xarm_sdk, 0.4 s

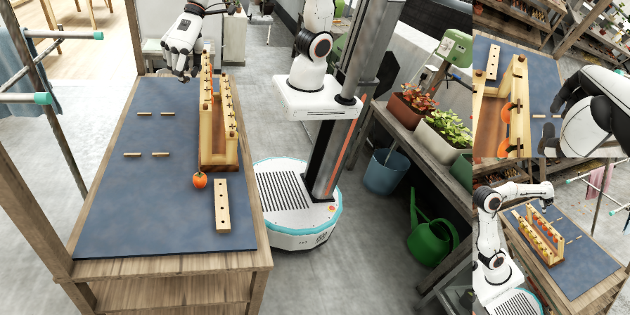R 568 218 1074, -1 -2 -100, 55 84 -2, 9, tips 24 45 155, 25 89 156, 9 61 105, -14 57 94, -30 56 85. Base. Camera 564 1107 1484, -15 -75 -64, -99 14 6
arm.set_servo_cartesian([568.3, 217.5, 1074.5, -178.9, 0.3, 146.7])
arm.set_gripper_position(56)
arm.move_thumb(24.4, 44.9, 155.1)
arm.move_index(25.2, 88.9, 156.5)
arm.move_middle(9.3, 61.3, 105.1)
arm.move_ring(-14.4, 56.8, 93.6)
arm.move_little(-30.1, 55.7, 84.6)
base.move(0.0, 0.0, 0.0)

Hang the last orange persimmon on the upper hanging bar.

arm.set_servo_cartesian([586.2, 282.7, 1073.3, -179.4, -0.3, 163.9])
arm.move_thumb(24.5, 44.6, 154.6)
arm.move_index(25.1, 88.8, 156.4)
arm.move_middle(9.3, 61.4, 104.5)
arm.move_ring(-14.1, 56.9, 93.2)
arm.move_little(-29.7, 55.7, 84.9)
base.move(-0.1, -0.1, 0.0)
